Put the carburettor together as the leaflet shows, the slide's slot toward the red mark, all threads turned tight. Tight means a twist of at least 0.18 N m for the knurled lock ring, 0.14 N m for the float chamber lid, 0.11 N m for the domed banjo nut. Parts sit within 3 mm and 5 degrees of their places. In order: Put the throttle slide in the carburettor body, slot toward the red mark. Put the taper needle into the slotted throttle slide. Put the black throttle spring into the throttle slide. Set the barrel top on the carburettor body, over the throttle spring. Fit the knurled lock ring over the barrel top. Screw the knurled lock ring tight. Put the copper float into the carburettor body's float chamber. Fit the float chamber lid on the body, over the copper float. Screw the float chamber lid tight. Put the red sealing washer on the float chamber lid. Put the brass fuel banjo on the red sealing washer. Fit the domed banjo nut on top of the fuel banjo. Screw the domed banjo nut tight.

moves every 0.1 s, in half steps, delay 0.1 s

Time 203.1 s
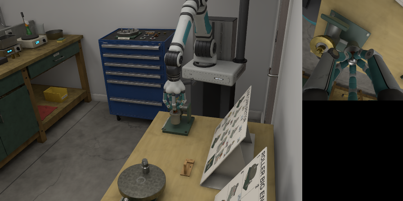C527 R519671558500600500422500437020t500482645i517495646m511514646r490515646l483495646e557551633

R501498503500606500500
R501496503500606500500
R500496504500606500500
R499498502500606500500
R501496503500606500500
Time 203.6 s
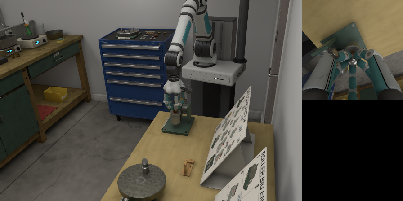C527 R519671558500600500405500530020t500482645i517495646m510514646r489515646l483494646e557551633

R501496503500606500500
R501498503500606500500
R501498503500606500500
R499496502499578502500
R499496502499536502500
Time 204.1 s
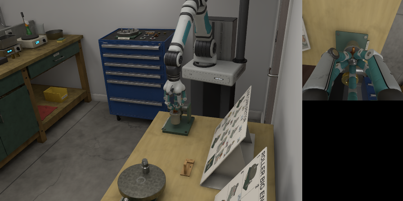C527 R519671558501600500463500593020t500482645i517495646m510514646r489514646l483494646e557551633

Rt500505498i491502496m495494497r505492496l509503496
Rt500504498i493501496m496495497r504494496l507502496
hold
Rt500504498i493501497
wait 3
Rt500503499i495501498m497496498r503495498l506502498
Rt500501499i499500499m499499499r501499499l502501499
Rt500499500i501500500m500501500r500501500l499500500
Rm500501500
Rt500499500i501499500m501501500r499500500
Rt500499500i501499500r499500500l499499500
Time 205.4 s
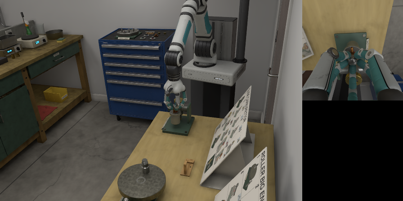C527 R519671558500600500477500597024t500480646i519494646m511516646r488517646l481494647e557551633

Rt500498500i502499500m501501500r499501500l498499500
Rt500499500
hold
Rt500499500i502499500m501501500l499500500
R501498503500492500500m501502500r499501500l499500500
R501498503500454500500t500498501
R501498503500414500500m501501500r499501500l499499500
R498498504501396498500
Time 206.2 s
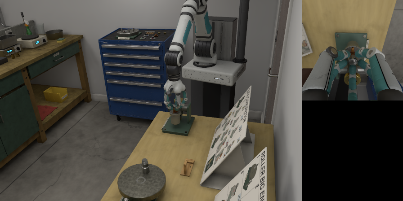C527 R519671558500600500464500593029t500478646i522493646m513518646r487518646l479493647e558551633

R498498504501394498500
R499498502500396500500l499500500
R501498503498396499500
R501498503500394500500
R498498504500394500500
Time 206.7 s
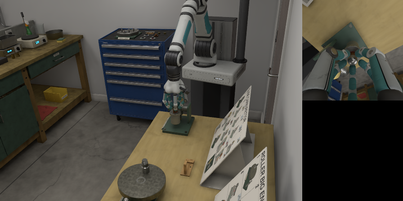C527 R519671558500600500403500524030t500477647i522493646m513519646r486519646l478493647e557551633

R499498502500394500500
R499498502500394500500
R499498502500394500500
R498498504500394500500
R500498504500394500500
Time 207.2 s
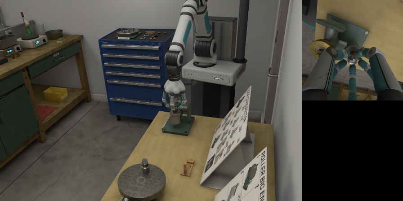C527 R519671558500600500426500432030t500477647i522493646m513519646r486519646l478493647e558551633

R501498503500394500500
R499498502500394500500
R499498502500396500500
R499498502500396500500
R501498503500394500500
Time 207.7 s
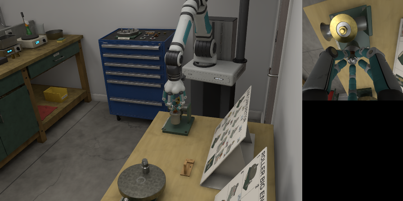C527 R519671558499600500515500401030t500477647i522493646m513519646r486519646l478493647e558550633

R500498504500394500500
R500498504500394500500
R499498502500394500500
R499498502500394500500
R499500502500394500500
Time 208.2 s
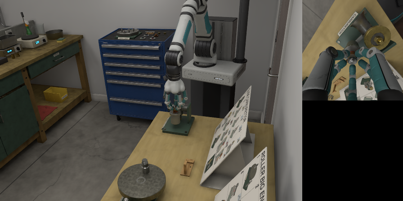C527 R519671558500600500586500449030t500477647i522493646m513519646r486519646l478493647e558550633

R498498504500394500500
R498498504500396500500
R500498504500396500500
R501498503500396500500
R501498503500428500500
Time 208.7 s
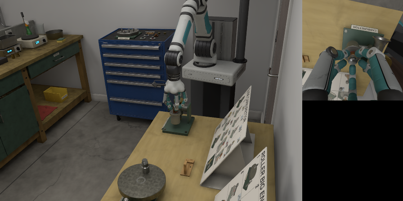C527 R519671558500600500586500551030t500477647i522493646m513519646r486519646l477493647e557550633

hold
hold
R499498502498500499500
hold
hold
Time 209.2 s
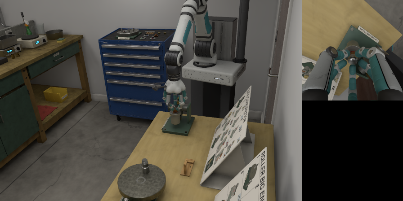C527 R519671558500600500566500575030t500477647i522493646m513519646r486519646l477493647e558550633

hold
hold
hold
R498500504
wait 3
Rt500503500i498501500m499498500r502498500l503501500
Rt500505500i496501500m498496500r503496500l505502500
Rt500505500
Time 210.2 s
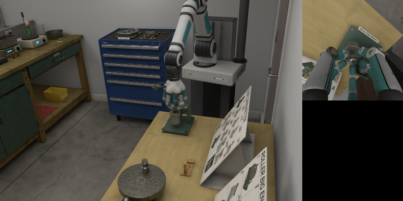C527 R519671558500600500566500575028t500478647i521493646m513518646r487518647l479493647e557550633

Rt500505500i496501500m497496500r503496500l505502500
Rt500501500i499500500m499499500r501499500l501500500
Rt500504498i495502498m497496497r503495497l505502497
Rt500507496i491503495m494492494r506492494l509503494
Rt500509495i489504493m493490493r507490493l512504493
R500498504500516500500l510503494
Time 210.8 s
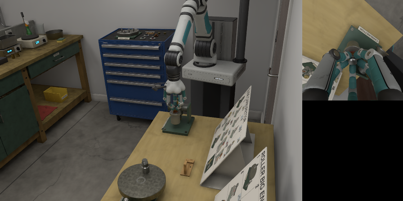C527 R519671558500600500566500575021t500482647i518494646m511515646r489515646l483495646e557551633

R500496504500556500500
R501496503500590500500i491504495
R501496503500604500500m494492495
R500496504500606500500
R500496504500606500500
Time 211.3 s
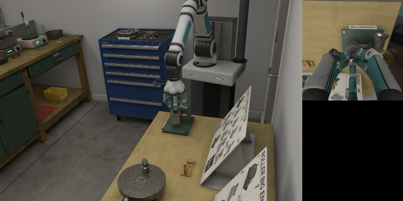C527 R519671558500600500598500519020t500482646i517494645m511514646r490515646l483494646e557550633

R500496504500606500500
R501496503500606500500
R501498503500606500500
R501498503500606500500
R501496503500606500500
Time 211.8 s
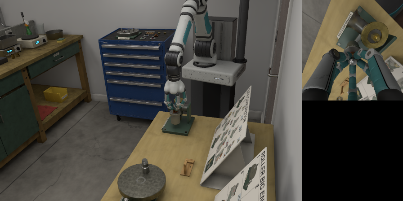C527 R519671558499600500577500436020t500483646i517494645m511515646r490515646l483494646e558550633

R501496503500606500500
R501498503500606500500
R501496503498606499500
R501496503498604499500m494491495l509504495
R501498503500606500500
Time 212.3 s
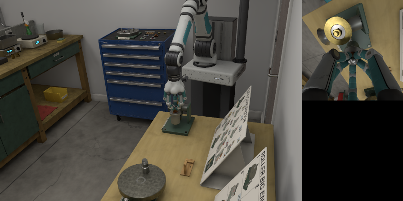C527 R519671558500600500490500401020t500483646i517494645m511515646r489515646l483494646e558551633

R501498503500606500500
R501496503500606500500
R499496502500606500500
R499498502500606500500
R499498502498606499500
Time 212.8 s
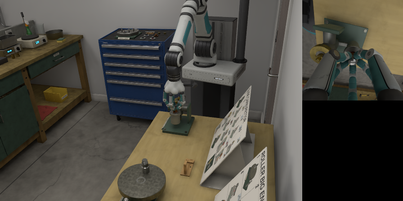C527 R519671558500600501412500453020t500483646i517494645m511515646r490515646l483495646e557551633

R499498502498606499500
R501496503500606500500
R501498503500606500500
R499498502500606500500
R499496502500606500500
